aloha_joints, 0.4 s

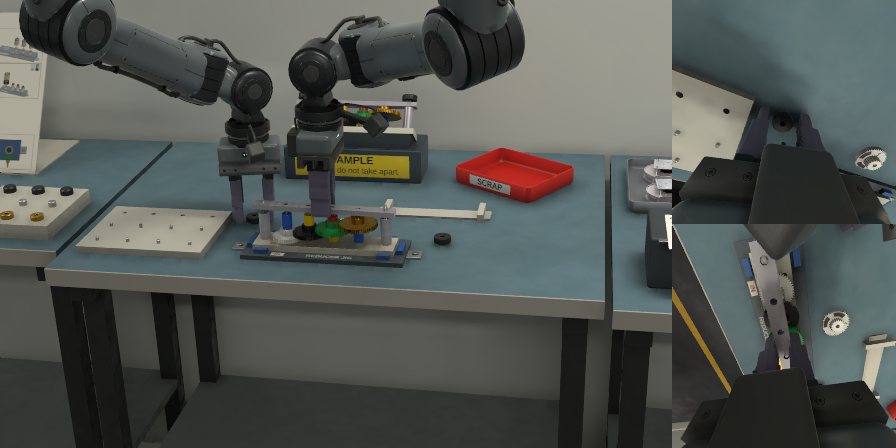R joints 12 5 -41 75 -51 -74 0, 354 -14 76, 0 1 -100, 100 1 0, 17. L joints 17 4 -25 54 -27 -66 61, 451 124 16, 0 0 -100, 23 -97 0, 37. Torso joints 685. Base. Camera -1121 -388 693, 89 22 -39, 22 -98 -4
[0.293, 0.067, -0.444, 0.943, -0.467, -1.144, 1.073, 0.39, 0.209, 0.086, -0.713, 1.301, -0.893, -1.300, -0.006, 0.18, 0.685, 0.000, 0.000, 0.000]

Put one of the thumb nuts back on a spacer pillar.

[0.293, 0.067, -0.448, 0.939, -0.463, -1.140, 1.071, 0.15, 0.217, 0.088, -0.732, 1.285, -0.875, -1.295, -0.006, 0.00, 0.685, 0.000, 0.000, 0.000]
